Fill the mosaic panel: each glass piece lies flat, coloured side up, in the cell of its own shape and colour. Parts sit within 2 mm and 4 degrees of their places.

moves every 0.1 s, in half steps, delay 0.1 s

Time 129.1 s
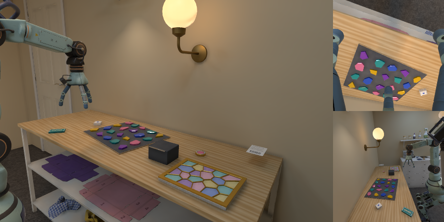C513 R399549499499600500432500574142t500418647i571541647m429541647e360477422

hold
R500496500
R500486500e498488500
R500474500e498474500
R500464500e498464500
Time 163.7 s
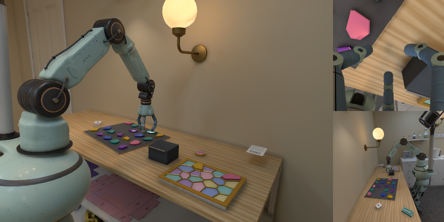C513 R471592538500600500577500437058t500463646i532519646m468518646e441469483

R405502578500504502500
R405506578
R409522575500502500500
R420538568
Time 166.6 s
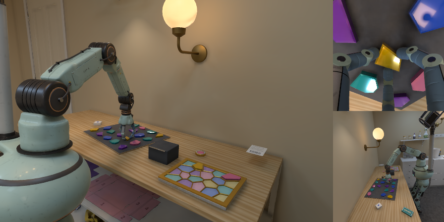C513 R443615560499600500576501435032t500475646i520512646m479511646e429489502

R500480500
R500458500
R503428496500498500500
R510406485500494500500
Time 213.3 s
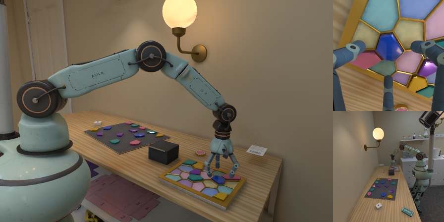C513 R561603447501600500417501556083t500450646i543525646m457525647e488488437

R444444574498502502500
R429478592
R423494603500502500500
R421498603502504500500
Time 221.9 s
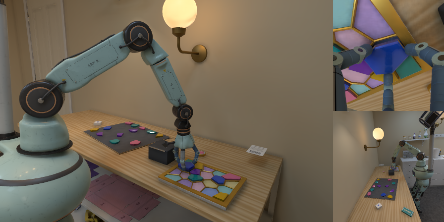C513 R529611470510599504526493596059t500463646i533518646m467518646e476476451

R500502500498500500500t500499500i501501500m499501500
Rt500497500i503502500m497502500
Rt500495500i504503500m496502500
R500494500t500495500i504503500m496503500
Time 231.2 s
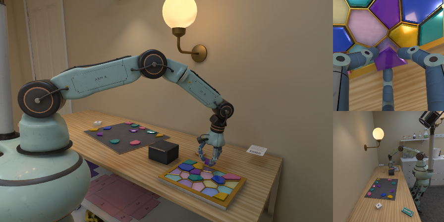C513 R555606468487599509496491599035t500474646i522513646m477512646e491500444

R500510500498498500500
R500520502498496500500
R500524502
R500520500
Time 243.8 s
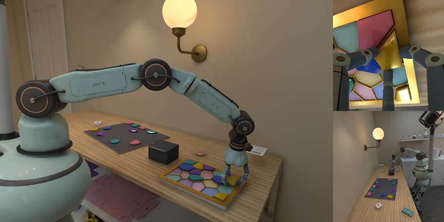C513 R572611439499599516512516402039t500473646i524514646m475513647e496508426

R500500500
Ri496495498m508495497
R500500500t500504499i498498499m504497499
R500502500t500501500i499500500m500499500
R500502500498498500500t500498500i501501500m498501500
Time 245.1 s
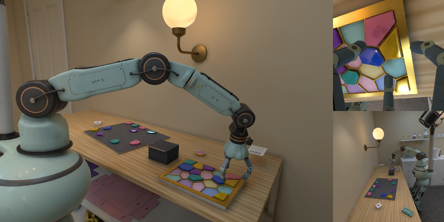C513 R572602440499599516513516402078t500453647i540523646m459524647e494501427

R427460565498492500500
R414484580496490499500
R410496585496488501500
R412500583496488501500
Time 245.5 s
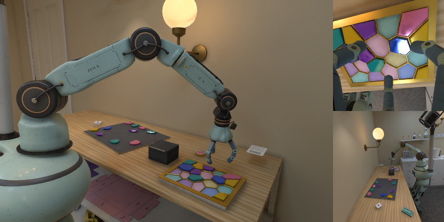C513 R557592453500599514519513403079t500452646i541524646m459524647e485482435

R412500583498490500500
R412498583498490500500
R410498583496488499500
R412500583496488499500
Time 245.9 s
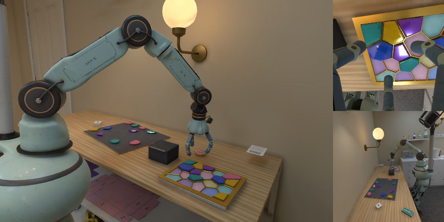C513 R537592471500599511527511404079t500452646i541524646m459524647e475472446

R412500583498490502500
R412500583498490502500
R412500581496488499500
R410500583496488499500
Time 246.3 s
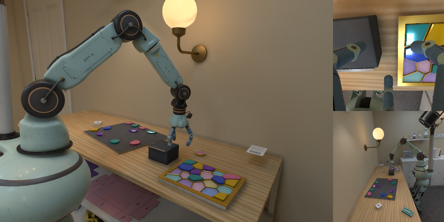C513 R518592490499600508535508407079t500452646i541524646m459524647e465466456

R412500583498490502500
R412500583498490502500
R412500583498488500500
R410500583498488500500
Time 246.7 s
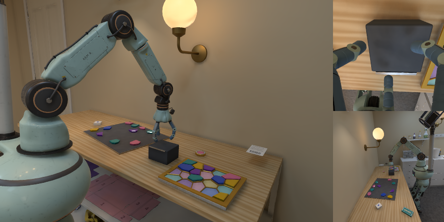C513 R495592510499600504544504410079t500452646i541524646m459524647e452464469

R410498583496490501500
R412500583496490501500
R412504581498490500500
R415516578498492500500
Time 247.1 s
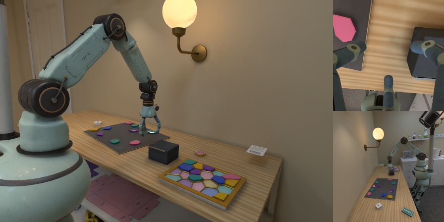C513 R475592529499600501551501414079t500452646i541524646m459524647e442466479

R422532573498494502500
R443548556500496502500
R466560533
R486556512
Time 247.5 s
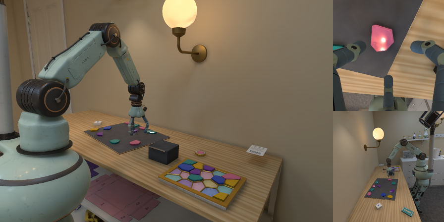C513 R461599542499600499555500416079t500452646i541524646m459524647e437472488

R497540504
R502520500
R500508500
R500502498
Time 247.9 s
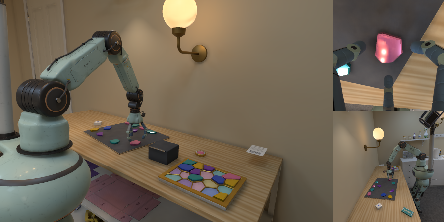C513 R459608543499600500555500416079t500452646i541524646m459524647e438478492

hold
hold
R500500500
R500502500t500505500i496497500m504497499
R500514500m504497499
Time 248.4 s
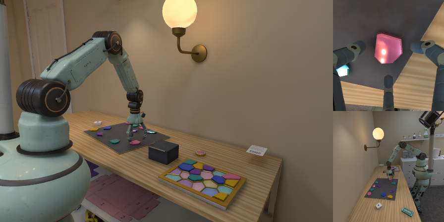C513 R459608543499600500555501416079t500452646i541524646m459524647e438478492

R500528500498498500500t500505500m504498500
R500532500t500505500i496498500m504498500
R500528500t500505500i496498500m504498500
R500516500t500505500i496498500m504498500
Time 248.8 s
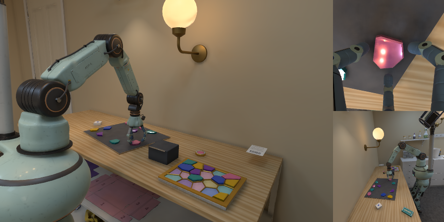C513 R459613543499600499555500417069t500458647i537521646m463521646e439482494

Rt500505500i496498500m504498500
Rt500505500i496498500m504498500
Rt500505500i496498500m504498500
Rt500505500i496498500m504498500
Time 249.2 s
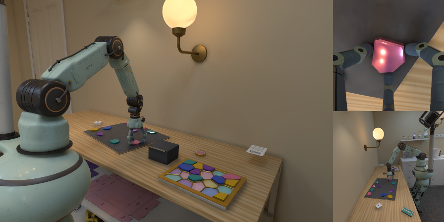C513 R459615543499600499555500417056t500465647i532518646m468518646e439483494

Rt500501500i499500500m501499500
Rt500504499i495497499m505497499
Rt500507497i491494497m509494497
Rt500509497i489493496m511493496
hold
Rm510494497
Ri490494497
R500496500
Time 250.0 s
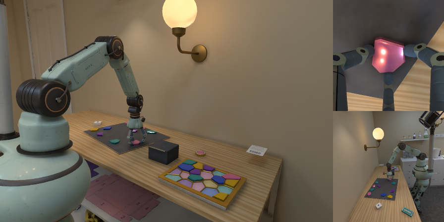C513 R459615543499600499555500417053t500467646i530518646m470517646e439483494

R500480500
R502458498
R505428495500498500500
R512406486502496500500
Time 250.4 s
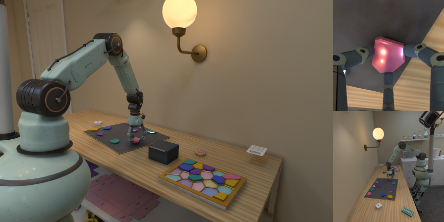C513 R460608543499600499556500417053t500467646i530518646m470517646e439480493

R539418462502494500500
R567444436502490502500
R583472422501488504500
R590490415501486504500
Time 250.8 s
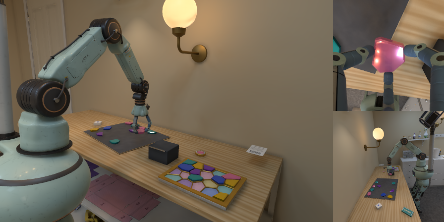C513 R470593533498600501561502420053t500467646i530518646m470517646e440467482

R591500413501486504500i491493498
R591502413502488502500
R591500413502488502500
R591500413502486502500
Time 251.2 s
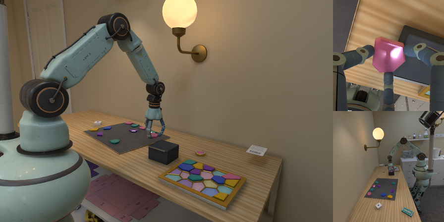C513 R490593514495600503568506427053t500467646i531518646m470517646e451465471

R591500413502486502500
R589500413502488502500
R591500413502488502500
R588500415502486502500
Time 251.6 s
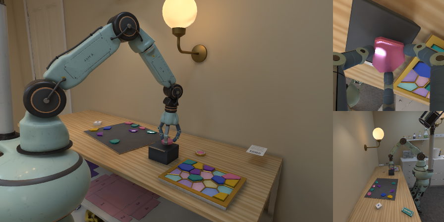C513 R510593494492600505575509434053t500467646i531517646m470517646e462467461

R589500413502486500500
R591500413502488500500
R591502413502488502500
R588504415502488502500
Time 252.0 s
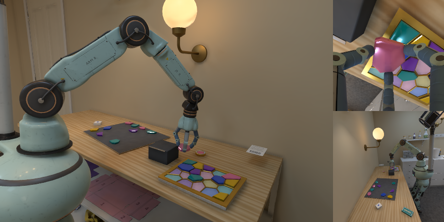C513 R532593473489599506581512443053t500467646i531517646m470517646e476474448

R586514416502490500500
R581526424502492500500
R559542445
R536552465
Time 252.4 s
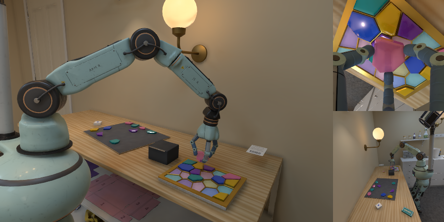C513 R549599457487599507584515448053t500467646i531517646m470517646e487487439

R517544484i490493497
R505530497500500498500
R500516500
hold
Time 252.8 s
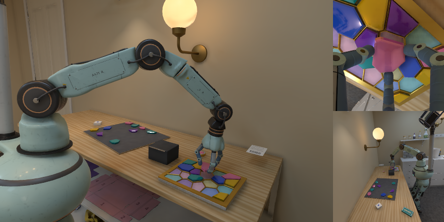C513 R551606455488599507585514449053t500467646i531517646m470517646e489492438

hold
hold
R502510500
R502520498502502502500
R502522498
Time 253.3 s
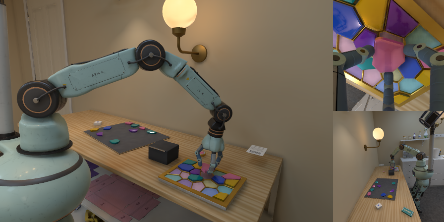C513 R552607455488599507585514449053t500467646i531517646m470517646e490493438

R502520500
hold
R500502500
hold
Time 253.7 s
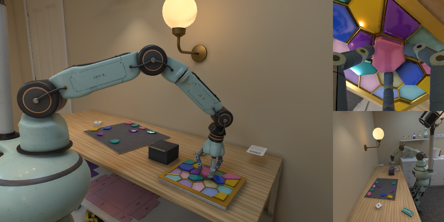C513 R552611455487599508584515448053t500467646i531517646m470517646e491497438

hold
R498502500502500502500t500506498i492495497m507495498
R498504500t500502499i497498499m502498499
R500504500t500499500i501501500m499501500
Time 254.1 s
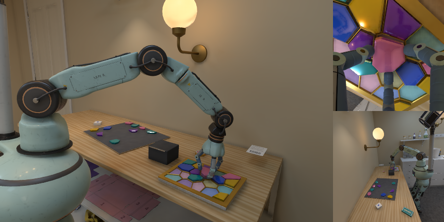C513 R552611455486599509584516448053t500466646i531517646m470517646e491497438

Rt500497500i503502500m497502500
R500494500t500495500i505502500m496503500
R500484500t500490500i508504500m493504500
R500466500t500492500i506503500
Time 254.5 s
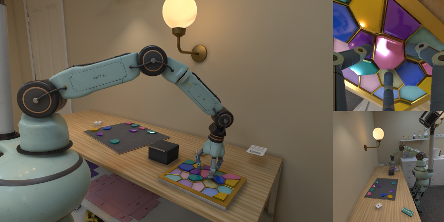C513 R552610455486599509584516448064t500461646i535520646m466520646e491496438

R496448501500498500500
R480428513500492500500i501501500
R461422530502486500500
R433442550502476498500
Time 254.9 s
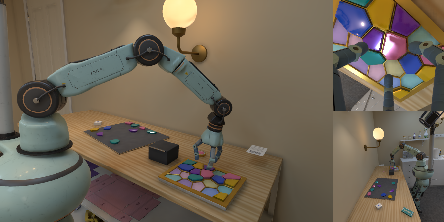C513 R549598457486599509586516452072t500456646i539522646m462522646e488488438

R413474565502470498500
R403492574502466498500
R403498574502466498500
R403500574502466498500
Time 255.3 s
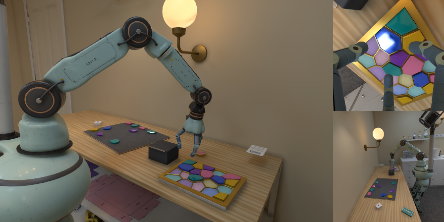C513 R530592471487599507595515473072t500456646i539522646m462522646e477474445

R403500574502466498500
R403500574502466498500
R401500573503464496500
R401500573503464496500
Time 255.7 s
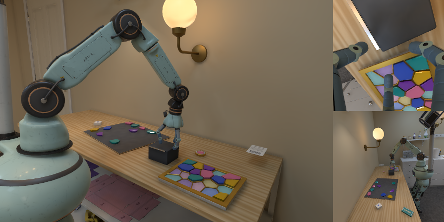C513 R508592487488599505599512499072t500456646i539522646m462522646e466466455

R401498573502466498500
R403500574502466498500
R403500574501466496500
R403500574501466496500
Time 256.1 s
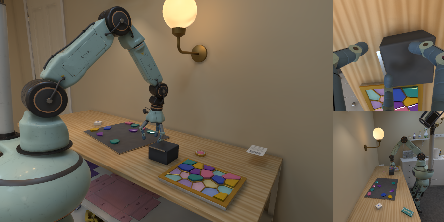C513 R486592504490599503596509526072t500456646i539522646m462522646e454462464

R403498574503466496500
R403498574503466496500
R402500571501466496500
R404500572501468496500
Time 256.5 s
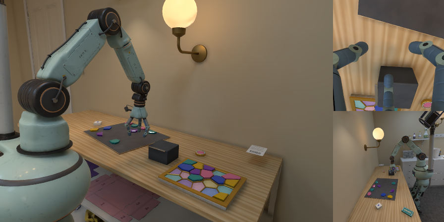C513 R465592520493600501586505550072t500456646i539522646m462522646e442460473

R403500574501468496500
R403502574501466496500
R406508572501468496500
R408522568501476496500
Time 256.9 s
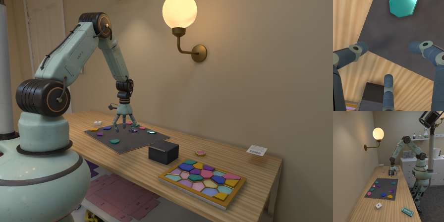C513 R441593538498600499569502573072t500456646i539522646m462522646e427463484

R420540560502486498500
R449554540502494500500
R476560521
R493548505
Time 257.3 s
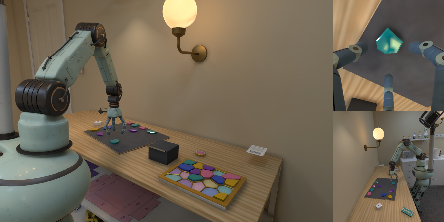C513 R428604547499600499564501577072t500456646i539522646m462522646e421473494

R498530500
R500514500
hold
hold
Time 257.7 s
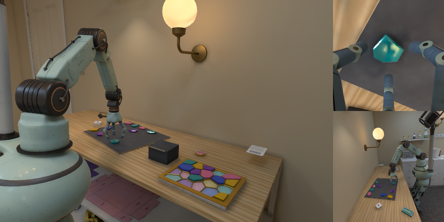C513 R428608547499600500564501577072t500456646i539522646m462522646e421475495

R500500498
R500502498t500505500i496498500m504498500
R500510498500498500500
R501518496500498498500i496498500
R501522496t500504500i496498500m504498500
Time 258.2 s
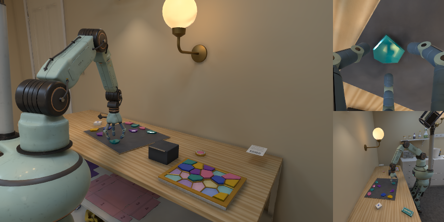C513 R428609547499600500563501577066t500460646i536521646m465521646e421476496

R500522498t500504500i496498500m503498500
R500522500t500504500i496498500m503498500
R500518500t500504500i496498500m503498500
R500510500t500504500i496497500m503498500
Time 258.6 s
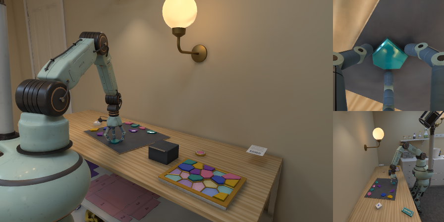C513 R428615546500600500563500577056t500464646i531518647m469518646e421479498

Rt500504500i496497500m503498500
Rt500504500i496498500m503498500
Rt500504500i496498500m503498501
Rt500501500i499499500m500500501
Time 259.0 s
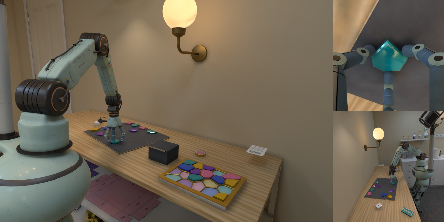C513 R428615546500600500563500577050t500468646i528517647m471517646e421480498

Rt500503499i495497498m504497499
Rt500506498i491494497m509495497
Rt500509497i488493496m511493496
Rm511494496
Ri490494496
R500496500
R500480500
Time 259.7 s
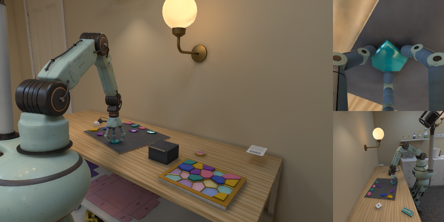C513 R428615546500600500563500577047t500469646i527515646m472516646e421480498

R502458498
R516432486500506500500
R535418469500516500500
R561434447500532500500
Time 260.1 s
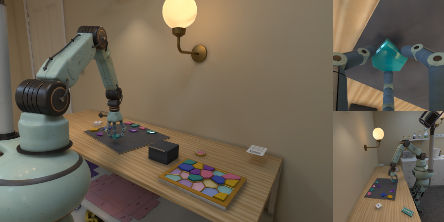C513 R432601543500600501568500574047t500469646i527515646m472516646e423469491

R582462428500546500500
R592484419502556498500
R594496418502562498500
R594500418502562500500
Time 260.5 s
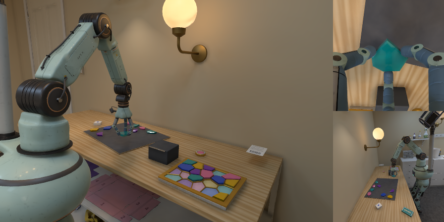C513 R449596529500600502588499547047t500469646i527515646m472516646e429462482

R596502418502562500500
R596500418502562498500
R594500418502562498500
R592500417502562500500
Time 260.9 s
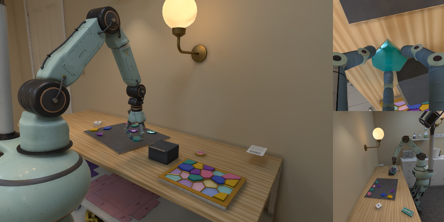C513 R470596511501600504600499500047t500469646i527515646m472516646e441459472

R594500416502564500500
R596500418504564501500
R596500418504562501500
R596500418504562501500
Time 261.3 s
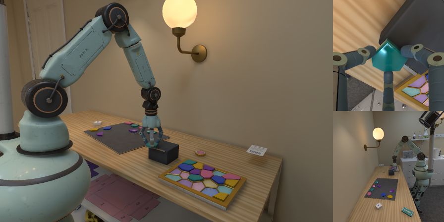C513 R493596490502600507585501448047t500469646i527515646m472516646e455459459

R594500418504562501500
R594500418504562503500
R596500416504562503500
R596502416504562503500
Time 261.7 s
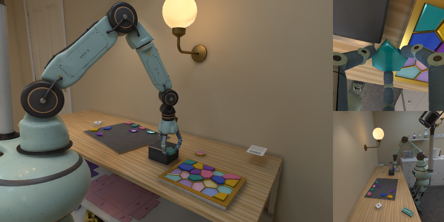C513 R515597472504600509551505414047t500469646i527515646m472516646e465463448

R594500420504562503500
R594500418504562503500
R594500418504562503500
R596500416504562503500
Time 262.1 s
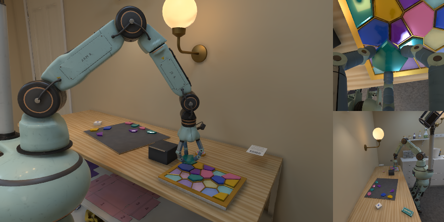C513 R533597456505599510512509401047t500469646i527515646m472516646e473467440

R594502420504560503500
R591508421506554503500
R587516423504546503500i490495497
R571526438502530502500
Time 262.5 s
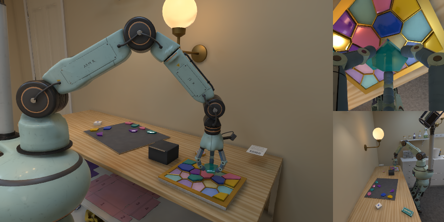C513 R556599436506599511465513407047t500469646i527515646m472516646e485481427

R551532458502516500500
R528532476500508498500
R512526490
R502514498
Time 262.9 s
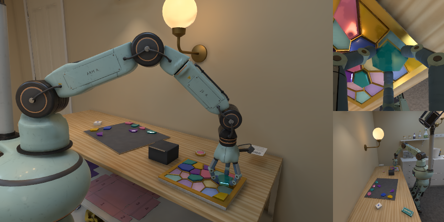C513 R563605430506599512457513411047t500469646i527515646m472516646e490489424

hold
hold
hold
R500510500
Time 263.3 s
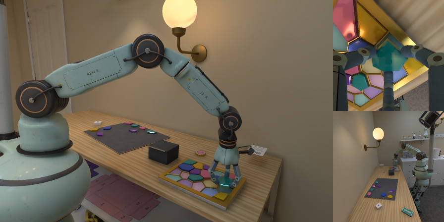C513 R563606429507599511458513410047t500469646i527515646m472516646e490490423

R502520498500498500500
R502524498
R500522500
R500512500
